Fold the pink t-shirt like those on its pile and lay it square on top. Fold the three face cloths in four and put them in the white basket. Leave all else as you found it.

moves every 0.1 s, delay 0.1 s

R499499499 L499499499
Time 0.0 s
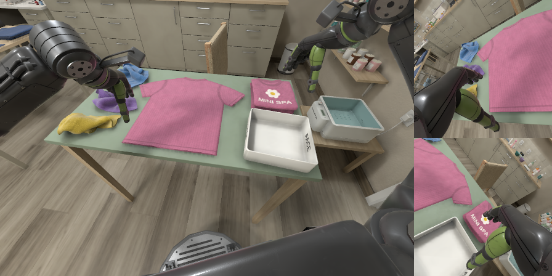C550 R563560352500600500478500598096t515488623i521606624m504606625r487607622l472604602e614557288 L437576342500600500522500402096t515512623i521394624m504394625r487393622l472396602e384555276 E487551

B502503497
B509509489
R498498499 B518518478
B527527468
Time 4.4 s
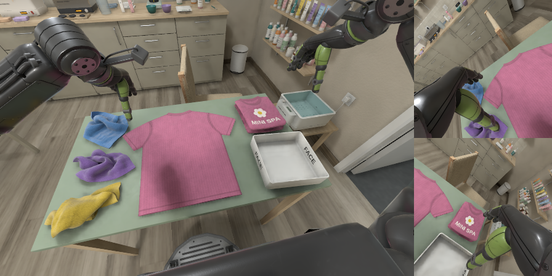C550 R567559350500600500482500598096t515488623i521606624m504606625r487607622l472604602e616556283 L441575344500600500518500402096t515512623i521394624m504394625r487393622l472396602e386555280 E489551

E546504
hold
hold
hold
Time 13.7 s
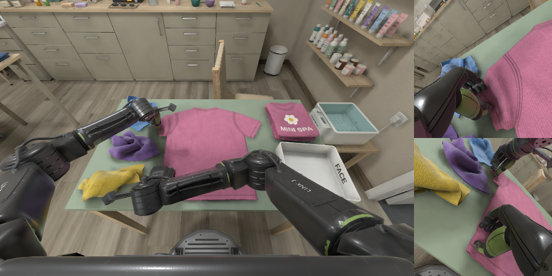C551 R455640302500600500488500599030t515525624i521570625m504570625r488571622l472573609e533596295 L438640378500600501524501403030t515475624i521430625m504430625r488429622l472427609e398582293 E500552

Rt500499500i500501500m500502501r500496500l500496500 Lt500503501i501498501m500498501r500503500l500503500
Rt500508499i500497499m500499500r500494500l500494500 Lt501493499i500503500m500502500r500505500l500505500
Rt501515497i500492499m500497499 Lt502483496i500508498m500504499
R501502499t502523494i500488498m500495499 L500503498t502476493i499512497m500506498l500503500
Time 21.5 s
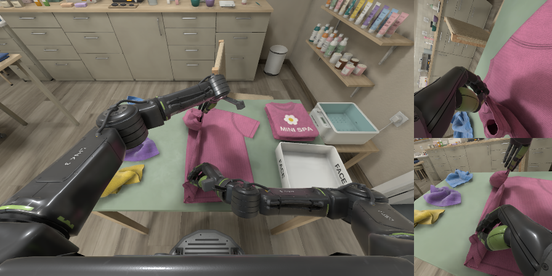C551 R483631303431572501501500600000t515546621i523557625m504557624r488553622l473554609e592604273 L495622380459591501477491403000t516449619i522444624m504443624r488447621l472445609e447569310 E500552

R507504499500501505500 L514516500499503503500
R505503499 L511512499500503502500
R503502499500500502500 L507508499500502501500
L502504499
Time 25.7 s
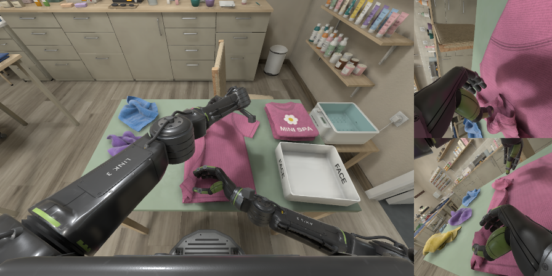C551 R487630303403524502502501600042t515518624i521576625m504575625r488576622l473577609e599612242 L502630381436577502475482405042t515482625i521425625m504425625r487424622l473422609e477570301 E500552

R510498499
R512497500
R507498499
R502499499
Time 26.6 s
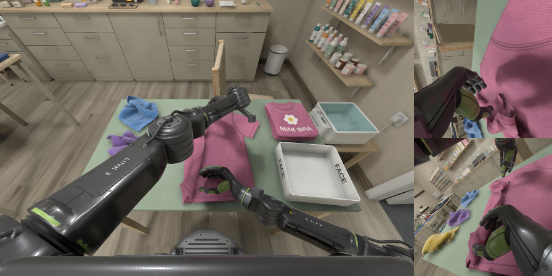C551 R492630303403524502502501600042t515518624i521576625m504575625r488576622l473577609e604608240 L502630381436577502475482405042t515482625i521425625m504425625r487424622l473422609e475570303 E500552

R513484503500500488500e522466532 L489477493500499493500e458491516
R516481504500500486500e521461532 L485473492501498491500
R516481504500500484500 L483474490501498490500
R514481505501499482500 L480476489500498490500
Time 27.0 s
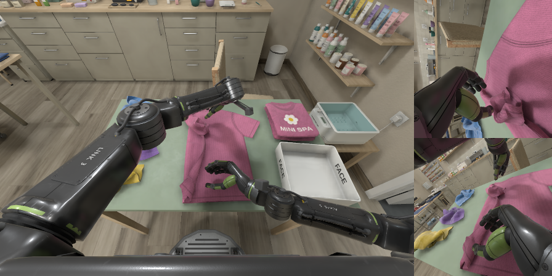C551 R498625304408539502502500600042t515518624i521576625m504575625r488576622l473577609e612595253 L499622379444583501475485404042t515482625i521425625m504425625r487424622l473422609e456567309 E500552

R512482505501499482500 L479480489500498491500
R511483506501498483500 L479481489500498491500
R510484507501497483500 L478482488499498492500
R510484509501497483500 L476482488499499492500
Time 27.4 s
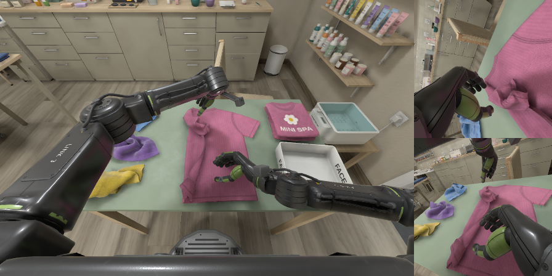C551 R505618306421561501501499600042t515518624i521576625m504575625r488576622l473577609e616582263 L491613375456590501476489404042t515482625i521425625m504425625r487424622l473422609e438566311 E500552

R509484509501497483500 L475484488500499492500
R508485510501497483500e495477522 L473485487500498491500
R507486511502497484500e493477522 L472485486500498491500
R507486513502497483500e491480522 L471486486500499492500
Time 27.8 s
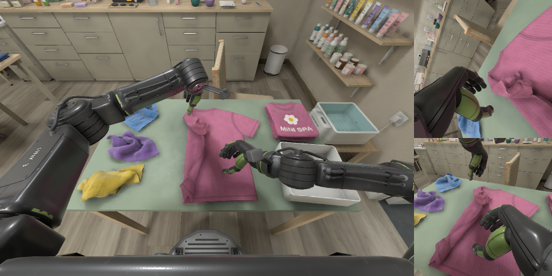C551 R511612311442581499495498600042t515518624i521576625m504575625r488576622l473577609e615572272 L480605369470595500477493403042t515482625i521425625m504425625r487424622l473422609e421566309 E500552

R506486513501497483500e489482522 L471488486500499492500
R505487514501497483500e486482523 L469489486500498492500
R505488515502497483500 L467490485499498492500
R504489515502498483500 L466492484499499491500e463500477
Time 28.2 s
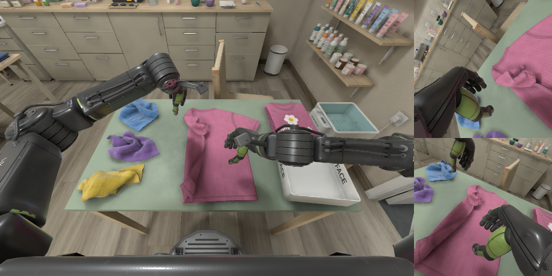C551 R515607316462592499491498600042t515518624i521576625m504575625r488576622l473577609e611563281 L470600364481598500478496403042t515482625i521425625m504425625r487424622l473422609e405566303 E500552

R503489516501498484500 L466492484500499491500e463499474
R502491515501497485500 L467494485500498492500e468500474
R501492513501497487500 L470497486500499494500e472501474
R501494510501498490500 L478498489500499495500e479500479
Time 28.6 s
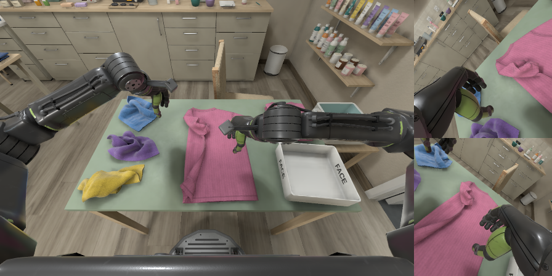C551 R518603323486599499487499599042t515518624i521576625m504575625r488576622l473577609e604556290 L455597358493600500480498402042t515482625i521425625m504425625r487424622l473422609e389566292 E500552

R501497508501499493500 L485498492500499496500
R501498504501500496500 L493499496
hold
hold
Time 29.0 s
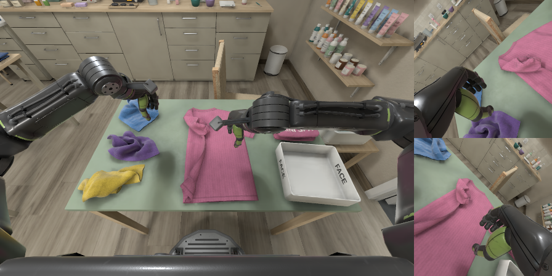C551 R519602328500600500484500599042t515518624i521576625m504575625r488576622l473577609e600553294 L447597354501600500481500402042t515482625i521425625m504425625r487424622l473422609e382566285 E500552

hold
hold
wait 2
R501500499
hold
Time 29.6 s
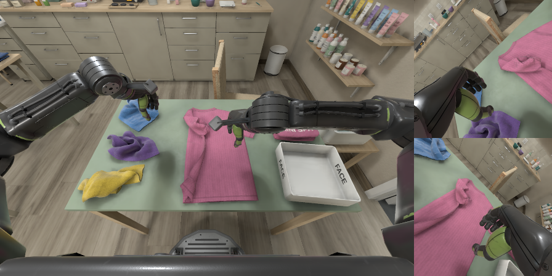C551 R519601328500600500484500599042t515518624i521576625m504575625r488576622l473577609e600553294 L447597354500600500481500402042t515482625i521425625m504425625r487424622l473422609e382566285 E500552

hold
hold
B504500500
B513500500
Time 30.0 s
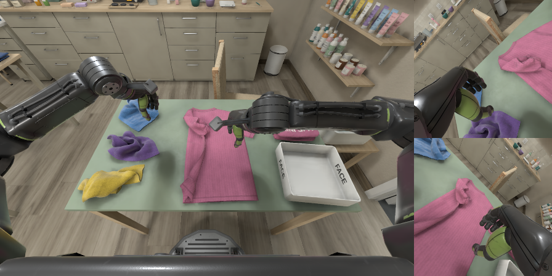C551 R519602328500600500484500599042t515518624i521576625m504575625r488576622l473577609e600553294 L447597354500600500481500402042t515482625i521425625m504425625r487424622l473422609e382566285 E500552

B524500500
B529500500
L501502504 B524500501
B512500501
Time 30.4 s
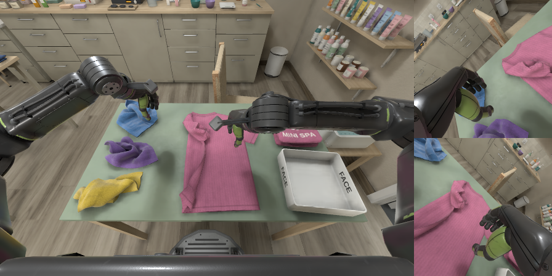C551 R519602328500600500484500599042t515518624i521576625m504575625r488576622l473577609e600553292 L447597355500600500481500402042t515482625i521425625m504425625r487424622l473422609e383566283 E500552

hold
hold
hold
hold
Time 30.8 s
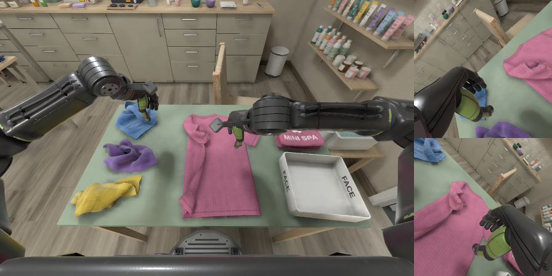C551 R519601327500600501484499599042t515518624i521576625m504575625r488576622l473577609e600553295 L447596353500600500481500402042t515482625i521425625m504425625r487424622l473422609e382566285 E500552

hold
hold
hold
hold
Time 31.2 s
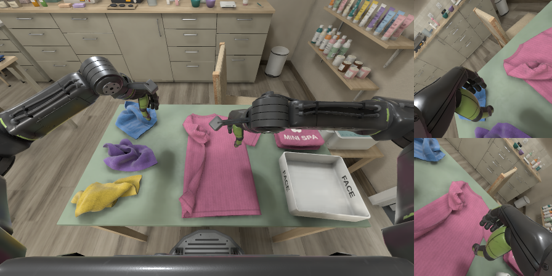C552 R519602328500600500484500599042t515518624i521576625m504575625r488576622l473577609e600553293 L447597354500600499481500402042t515482625i521425625m504425625r487424622l473422609e383566284 E500552

hold
R497499495500498500500 L504499500500501500500
R493500493499495499500t500502500r500499500 L509500502500503500500m500501500r500501500l500501500
R489501489499492498500t500501500i500499500 L514500502500505500500
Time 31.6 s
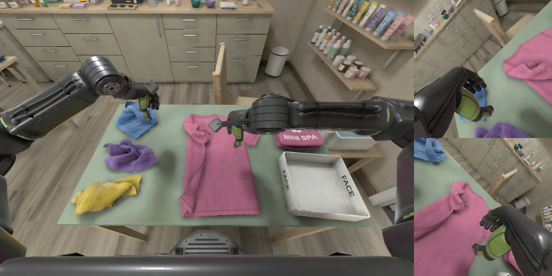C551 R518602327500600500482500598042t515518624i521576625m504575625r488576622l473577609e600553294 L448597355500600500480500402042t515482625i521425625m504425625r487424622l473422609e383567286 E500552

R486500485499490498500t500501500i500500501l500499500 L518500503500506500500t500499499i500501500
R482501480499487498500t500505500i500498500m500499500 L522501503500508500500
R479502477499485498500t499501500i500498500m500498500r500499500 L525503503500509500500t500498500r500501500l500501500
R478503477499484497500t500504500i500497500 L526504504501510500500t500494500i500502500m500501500
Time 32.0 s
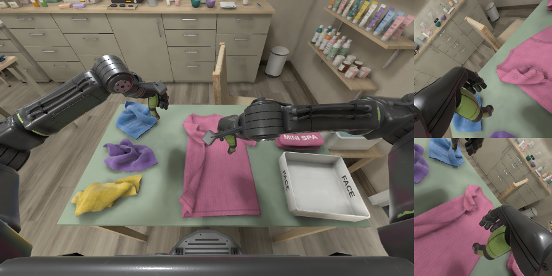C551 R511603320504600499465502594038t516521624i521575625m504575625r488575622l473577609e596553297 L456598356500600499469499405040t515481624i521426625m504425625r487425622l473423609e387568289 E500552

R479504478498484497500t500499500i501500500m500501500r500499500l500499500 L525505505501510500500t500501500i501500500m500499500r500501500
R479504479498484497500i500499500m500499500 L524506505500510500500t500496500i500503500m500502500
R479505480498484497500t500499500m500499500r500499500l500498500e482497510 L523507504500509500500t500501500i500501500r500501500l500501500
R479506480499483497500m500498500 L523507504501509500500e515504510
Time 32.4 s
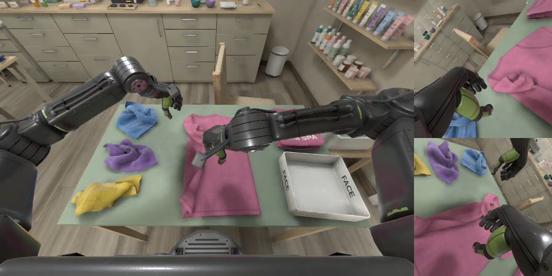C551 R503604312509600498447506584037t515521624i521573625m504574625r488574622l473576609e589554301 L466600358500600499457500410038t515479624i521427625m504426625r488426622l472424609e394570294 E500552

R480506481499484497500m500501500r500498500 L522508504501510500500t500501500m500499500r500501500l500501500e514501509
R480505483498484498500t500505500i500497500m500499500 L522507505500510500500m500501500
R480508483498484498500t499500500i501500500m499500500l500499500 L521510504500509500500m500499500r500501500l500501500
R480507484499484497500t500505499i500497499m500498499 L521509504501509500500m500502500
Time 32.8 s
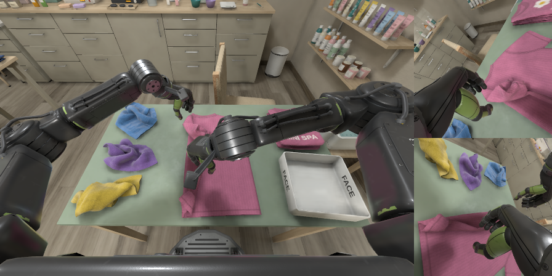C551 R494607304514599498428511568035t515522624i521572625m504573625r488572622l473575609e581553306 L475604360500600499444499417036t515478624i521428625m504427625r488427622l472425609e400571299 E500552

R480507485498484497500t500499500i500499500m500499500 L519510504500510500500m500499500r500501500l500501500
R481507487497485495500i499500500 L518510504500510499500t500495499i500502500m500501500r500501500l500501500
R481509487496487493500i500501501 L518511505501509499500t500501500i500500501m500499500
R480510488495487492500 L518512505501508500500t500496500i500502500m500501500
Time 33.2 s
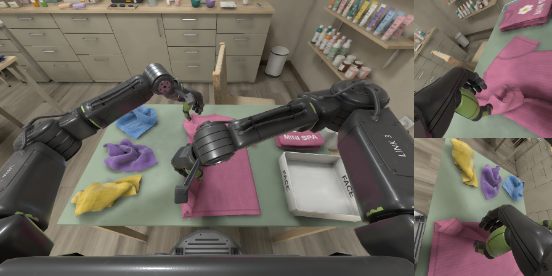C551 R485611298520598499415518549032t515524624i521570625m504572625r488572622l473574609e570554309 L484609363500600500433500426035t515478624i521428625m504427625r488428622l472426609e407573301 E500552

R480511488495487491500 L517512504500508500500t500502501i500500499
R481512489496488491500 L516513504500507500500t500501500i500500499
R482514489496487492500 L516515504501506500500i500499500m500501500
R482515490495487492500 L515518504501506500500
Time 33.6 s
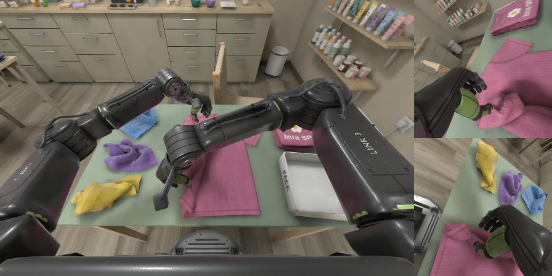C551 R476617293535594497410534527033t515523624i521571626m504572625r488572622l473574609e556555311 L492616365500600500424500436034t515477624i521429625m504428625r488428622l472426609e414575304 E500552

R483515490495488492500e468514497 L515519504500506500500
R485513492496489493500e473522495 L513517504500505500500
R488511494497491494500e478524494 L510514503501504500500
R492509495498493495500e485519495 L507511501500503500500
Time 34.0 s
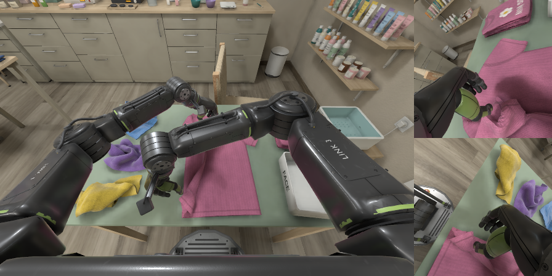C551 R469623289546589498412546508033t515523624i521571626m504572625r488572622l473574609e542561310 L498624367500600500418500442034t515478624i521429625m504429625r488428622l472426609e421579305 E500552

R495506496498495497500e490513496 L505507500500502500500
R498502498e496506498 L503502500
R500500499e499503499
hold
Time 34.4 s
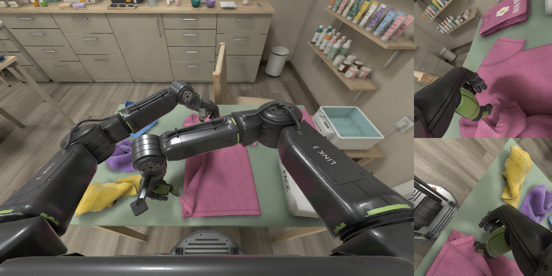C551 R467626288550587499413550502033t515523624i521571626m504572625r488572622l473574609e537567309 L500627368500600500417500444034t515478624i521429625m504429625r488428622l472426609e424580305 E500552

hold
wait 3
R502499500
hold
hold
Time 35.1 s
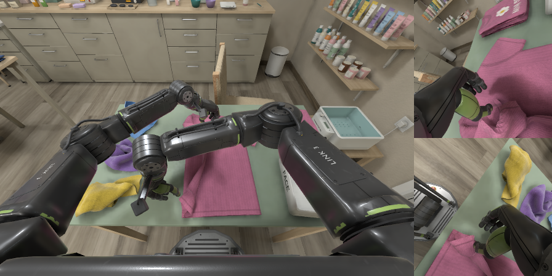C551 R467626289550587499413550502033t515523624i521571626m504572625r488572622l473574609e537567308 L500627368500600500417500444034t515478624i521429625m504429625r488428622l472426609e424580305 E500552

hold
R502502499 L500502499
R505506499e504511498 L500506499
R507510499e506520496 L500510499
R507512499e508523495 L500511499
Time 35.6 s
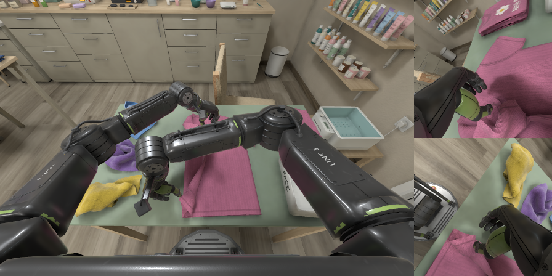C551 R468628289550587499413550502033t515523624i521571626m504572625r488572622l473574609e538569308 L499629368500600500417500444034t515478624i521429625m504429625r488428622l472426609e424581305 E500552

R507512499501499500500e507523494 L500512498
R508512499e507518495 L500512498
R508512499e508518494 L500511499
R507511499e508519493 L500511499
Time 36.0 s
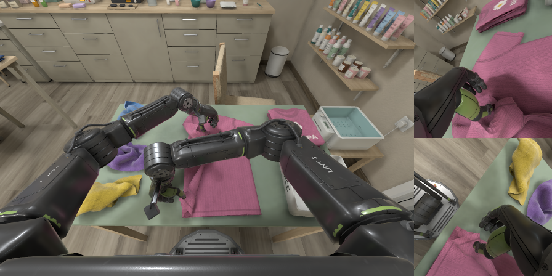C551 R471633289550587500413550502033t515523624i521571626m504572625r488572622l473574609e542578306 L499635368500600500417500444034t515478624i521429625m504429625r488428622l472426609e424583304 E500552

R507510499e506513495 L499510499
R506508499e505507497 L499508499
R503504499500500500500 L500503499
hold
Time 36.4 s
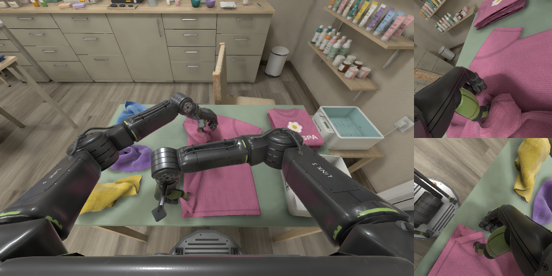C551 R473637289550587500413550502033t515523624i521571626m504572625r488572622l473574609e544584304 L498639368500600500417500444034t515478624i521429625m504429625r488428622l472426609e424585303 E500552

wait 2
Rt500503500i500497499r500493500l500493500 Lt500497500i500502500r500505500l500506500
Rt501511498i500493499m500497500 Lt501487497i500507498m500503499
Rt502521494i500488497m500494498 Lt500496500i500502500m500501500r500505500
Rt502525492i499486496m500492498r500497500l500497500 Lt501485496i500508498m500505499r500503500l500502500
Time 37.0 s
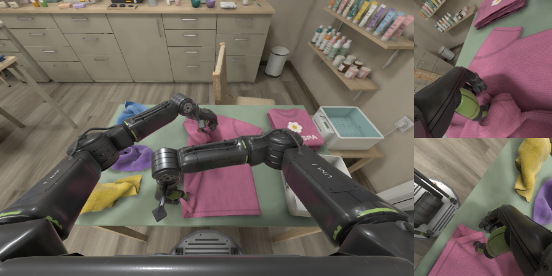C551 R473638289550587499413550502028t515526624i521568625m504571625r488567622l472569609e545585304 L498639368500600500417500444029t515474624i521431625m504429625r488432622l472431609e425586303 E500552

Rt499495501i500502500m500500501r500498500 Lt500503501i500498501m500499501
Rt499492503i500504501m500501501r500497500l500497500 Lt501494499i500504500m500502500r500502500l500502500
Rt499496502i500500501m500499500 Lt501487496i500507498m500504499r500502500l500502500
Rt501512497i500493499m500495499 Lt503474489i499515495m500509497r500502500l500502500
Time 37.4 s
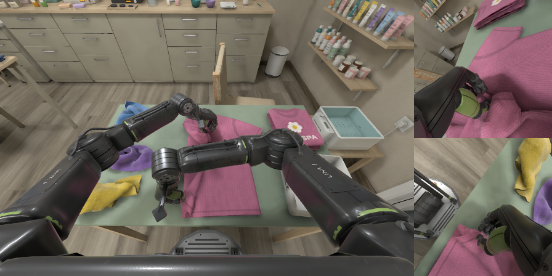C551 R473638289550587499413550502009t516539621i521561623m504566625r488564622l472566609e545584304 L498639368500600500417500444019t516467622i521435624m504431625r488435622l472432609e425586303 E500552

Rt502522492i500488497m500493498r500499500 Lt502476489i499514495m500509497r500503500l500503500
Rt503523490i500487496m500493498r500498500l500498500 Lt502485493m500507498r500503500l500503500
Rt502518491i499488496m500493498r500497500l500497500 Li500511497r500503500
Rr500497500l500496500 Lt502490496i500512496m500503500r500503500l500503500
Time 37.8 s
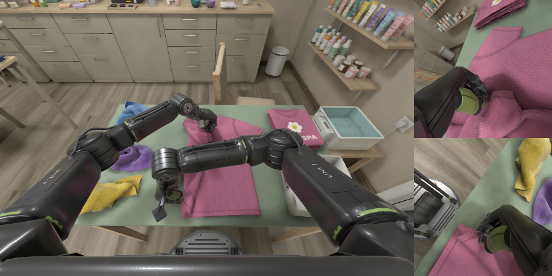C551 R473638289550587499413550502000t516545620i521558623m504562623r488561622l472564609e545584304 L498639368500600500417500444000t516450617i520441623m504441622r488438622l472436609e425586303 E500552

Rt502517491i499486494m501493498r500497500 Lt502489495i500513496m500503500r500503500l500503500
Rt503518491i500485494r500497500l500497500 Lt502488495i499513496m500504500r500503500l500504500
Lt502488494i499514495m500504499r500503500
Ri499484494m500493497 Lt502487493i499515494m501505499r500503500l501503500
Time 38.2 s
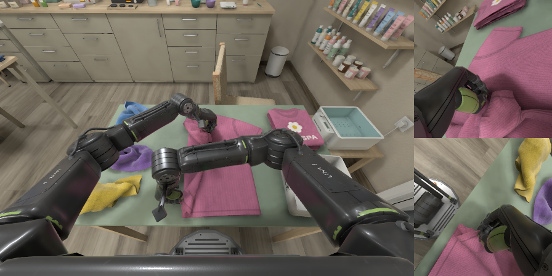C551 R473638289550587499413550502000t516546620i521558624m504560624r488558622l472559609e545584304 L498639368500600500417500444000t517449618i521443624m504443622r488442622l472440609e425586303 E500552

Rt502519491r500499500l500499500 Lt502486493r500503500l501503500
Rr500499500 Li499515494
Rm500492497r500498500l500499500 Lt503487493i498515494m500503499r500502500l500502500
Rt502519490i498482493l500499500 Lt503486493i498516494m500504499r500502500
Ll500501500
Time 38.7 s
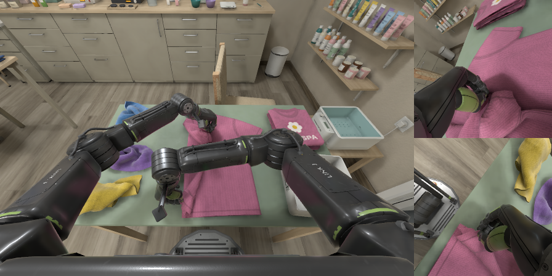C551 R473638289550587499413550502000t517546620i522559625m504560624r488555622l472557609e545584304 L498639368500600500417500444000t515447618i521443624m505446623r488446622l473444609e425586303 E500552

Rt502520490m501492497l500499500 Ll500501500
Lt503485492i499517493m500505498r500501500l500502500
Rm501491497r500499500 Lr500501500
R501498499t502521489i498481492l500499500 L501497499
R501497499 L501494499500501500500t503485492i497516493r500501500
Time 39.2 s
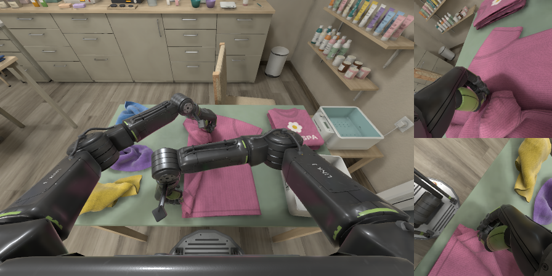C551 R473638289550587499413550502000t517546621i522559625m504560625r488554622l472556609e545584304 L498639368500600500417500444000t515447618i523445625m504447623r488448622l472446609e425586303 E500552

R501495499500500501500 L501490499
R500494498500500502500 L500487500r500501500l500501500
R500492498500500503500 L500484500500501500500t504485491i497517493m501506498
R501491497500500503500 L500482499500502500500
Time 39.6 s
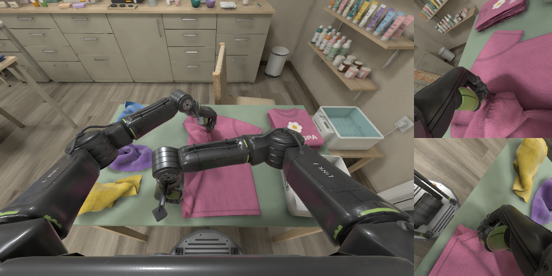C551 R473636288548588499412548502000t516546621i521559625m504559625r488554622l472556609e545584304 L498635368500600500416500445000t515446618i522444625m504446623r488448622l472447609e424584303 E500552

R501492497500500503500r500499500 L500482499t500510506i499504500m500502502r500505500l500504500
R501495498 L500488499i501506500
Li502507499m500502501r500500499l500499500
Lt501497499i500511497m500503499
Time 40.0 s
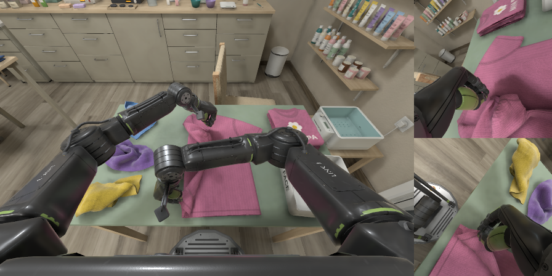C551 R473634288545589499411545502000t516546621i521559625m504559625r488553622l472556609e547584304 L498630368500600500416500446000t515450622i521443627m504448625r487452622l472450610e423582304 E500552

Lt502491496i499513495m500504498
L500499499500498500500t501494497i498511496m500503498r500498501
L499500499500495500500t501503500i499505498m500499499r500496501l500497500
L498502499500491500500t500515502i500495499m500493500r500492500l500491500
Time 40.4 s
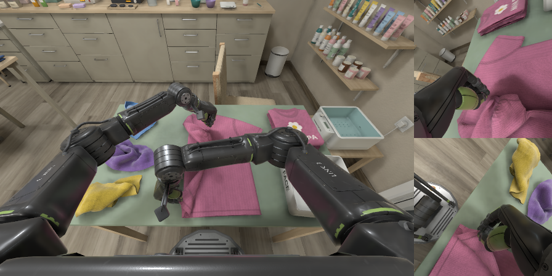C551 R473634288545589499411545502000t516546621i521559625m504559625r488553622l472556609e547584304 L498630368500600500416500445000t514450622i522445627m504449625r488450621l472447610e423582304 E500552

L498503499500488500500t500521502i501489501m499486502r500487500l499489500
L498503499501488500500t500519502i501489501m500489501r500492500l500492500
L498503499501488500500t500515501i500490500m500489500r500491500l500490500
L499503499500488500500r500493500l501493500
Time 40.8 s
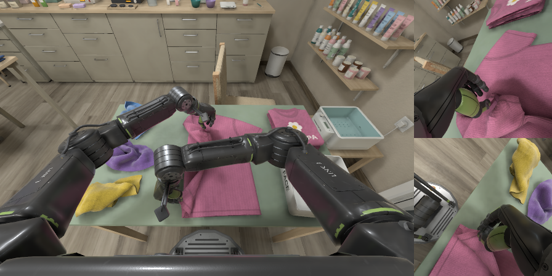C551 R473634288545589499411545502000t516546621i521559625m504559625r488553622l472556609e547584304 L497631368500600500426500433016t515467623i522436627m503438626r488438622l472437610e421583303 E500552

L499503499500489501500
L499503499500490501500t500501500r500497500
L500503499500491500500i499501499
L501503499500493500500
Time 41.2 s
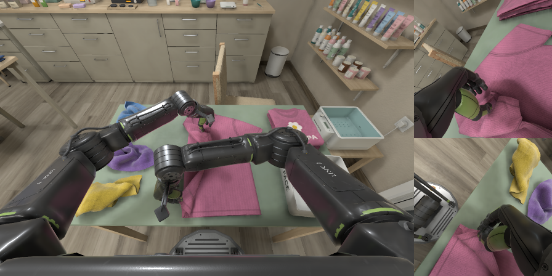C551 R473634288545589499411545502000t516546621i521559625m504559625r488553622l472556609e547584304 L496633368500600500440500420029t515475624i522431626m503432625r488432622l473430610e421585302 E500552

L501504499500496500500
L501505499
L500506499t500500501
L500506499
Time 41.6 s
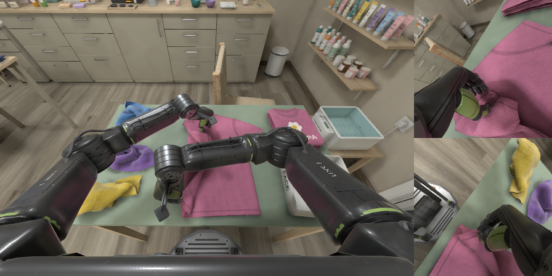C551 R473634288545589499411545502000t516546621i521559625m504559625r488553622l472556609e547584304 L496636368500600500444500417028t515475624i521433625m503432625r488431621l473430610e422586302 E500552

L501506499
L501506499
L501506499
L500504499
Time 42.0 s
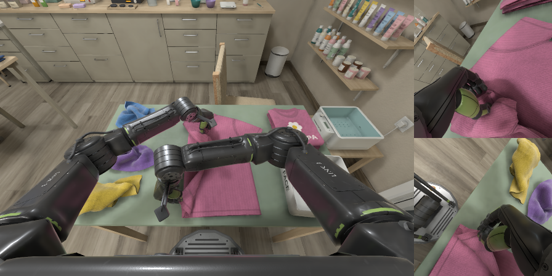C551 R473634288545589499411545502000t516546621i521559625m504559625r488553622l472556609e547584304 L496639368500600500444500417028t515475625i521433625m503432625r488431621l473430610e422588301 E500552

hold
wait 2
Lt500495500i500504501m501504500r500504500l500504500
Lt501488497i500504499m501503499r500506500l500505500
Lt502476493i500511497m501506498r500506500l500505500
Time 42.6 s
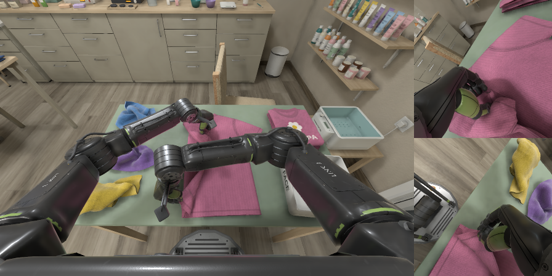C551 R473634288545589499411545502000t516546621i521559625m504559625r488553622l472556609e547584304 L496640368500600500444500417026t515474625i521433625m504432625r488432621l473431610e423588301 E500552

Lt503472489i500513495m500508497r500505500l500505500
hold
Lt502484493i499510497m500506499r500503500
Lt502485493i499512496m500504499l500502500
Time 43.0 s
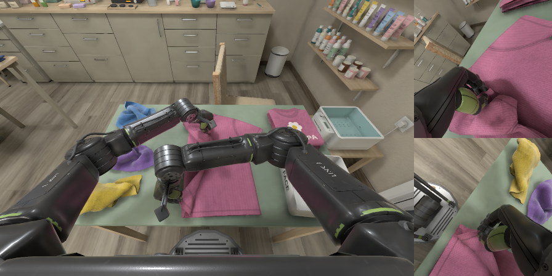C551 R473634288545589499411545502000t516546621i521559625m504559625r488553622l472556609e547584304 L496640368500600500444500417000t516454619i521441623m504440623r488439622l472437610e423588301 E500552

Lt503484492i499513496m500505499r500502500l500502500
Lt503483491i499515495m500506498r500503500l500503500
hold
Lt503482490i499516494m500506498r500503500l500503500
Lt503481490
hold
Lr500501500
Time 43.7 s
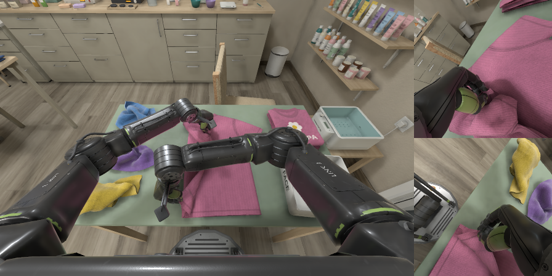C551 R473634288545589499411545502000t516546621i521559625m504559625r488553622l472556609e547584304 L496640368500600500444500417000t515453620i521440624m504443623r488444622l472442610e422588301 E500552

Li499517494m501506498l500501500
Lt503481490
Lt503480490r500501500
Li500518493m500506497l500501500
R500498499 L501496499t504479489m500507497r500501500
R500497498500500501500 L500492499500500499500r500501500
R501496498 L500487500500500498500l500501500
R501495498500500502500 L500484500500500498500t503479489r500501500
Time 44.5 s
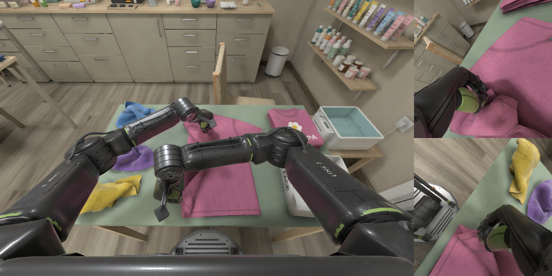C551 R473633288545589499411545502000t516546621i521559625m504559625r488553622l472556609e547584304 L496638368501600500444500417000t516453620i521441625m504444624r488446622l472444610e422588301 E500552

R500494497500500502500 L500480499500500497500
R500494497500500502500 L499476499500500496500e491490502
R500494496500500502500 L498475500500500496500
R500494496500500503500 L497475500500501496500
